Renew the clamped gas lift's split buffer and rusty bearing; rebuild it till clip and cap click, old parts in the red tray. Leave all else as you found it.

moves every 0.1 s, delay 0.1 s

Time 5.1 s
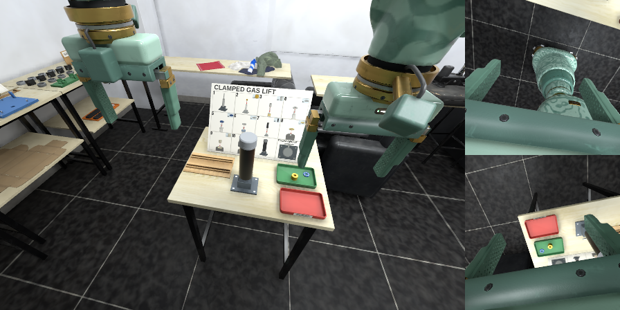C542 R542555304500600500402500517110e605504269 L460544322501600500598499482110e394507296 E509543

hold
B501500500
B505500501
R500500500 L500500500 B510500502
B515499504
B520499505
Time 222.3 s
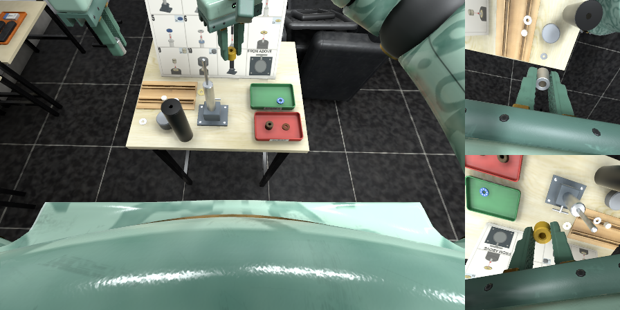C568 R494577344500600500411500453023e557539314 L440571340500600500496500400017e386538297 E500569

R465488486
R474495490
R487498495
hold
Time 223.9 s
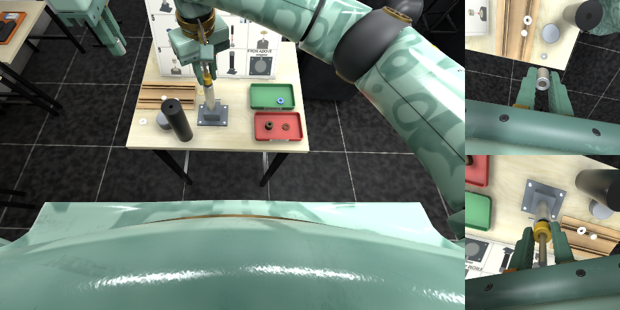C568 R482595340500600500412500453024e548551312 L440571340500600500496500400017e386538297 E500569

hold
hold
hold
R500499500500500500513
hold
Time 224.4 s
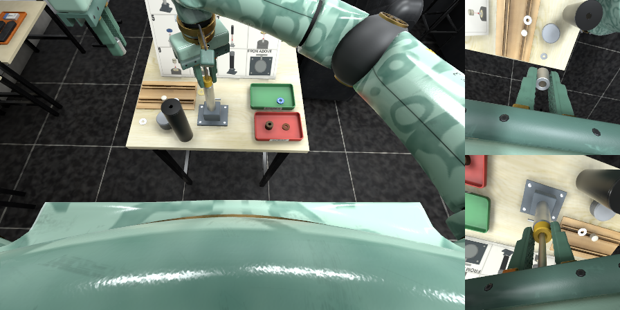C568 R482596340500600500412500453024e548551312 L440571340500600500496500400017e386538297 E500569

hold
hold
R500499499
R500498499
R500492499
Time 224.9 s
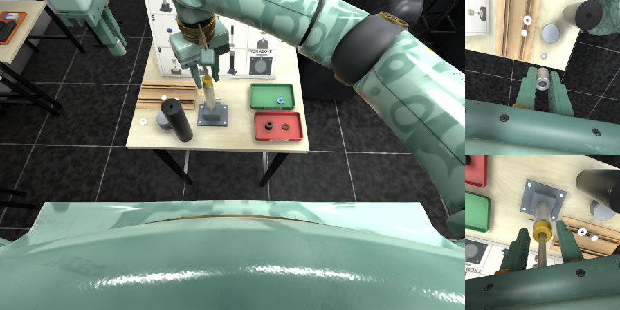C568 R482596340500600500412500453037e548551312 L440571340500600500496500400017e386538297 E500569

R500484500
R500474500
R500466499
R501461500
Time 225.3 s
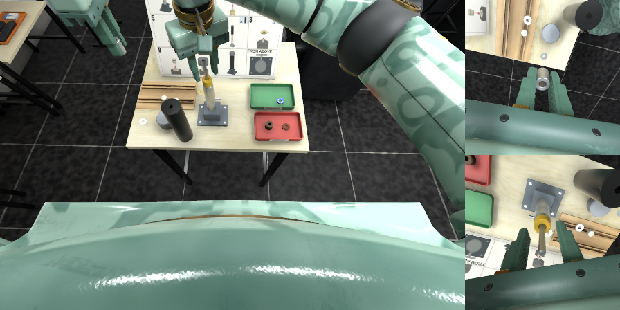C568 R482586340500600500412500453037e548544313 L441571340500600500496500400017e386538297 E500569

R501460500
R506466501
R515477503
R528493506e524501502 L506500500
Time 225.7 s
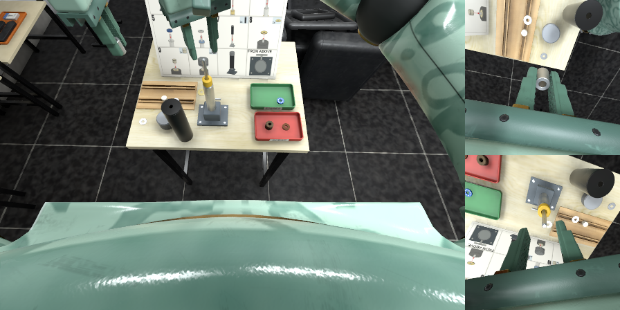C568 R485573341500600500412500453037e551534314 L441571340500600500496500400017e387538297 E500569

R540510510 L516500500
R546526511 L530501501
R543537510 L543503501
R539543508 L551504501e535503523
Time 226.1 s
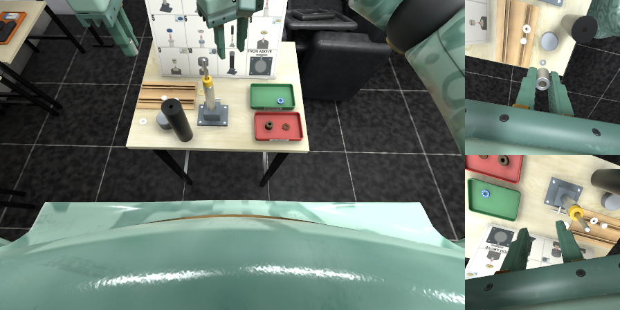C568 R502581345500600500412500453037e565542313 L451572340500600499496499400017e393538302 E500569

R537545508 L553503501e539504523
R537545508 L553503501
R537545508e523536485 L552503501501500499500
R537544508e520534483 L545503500
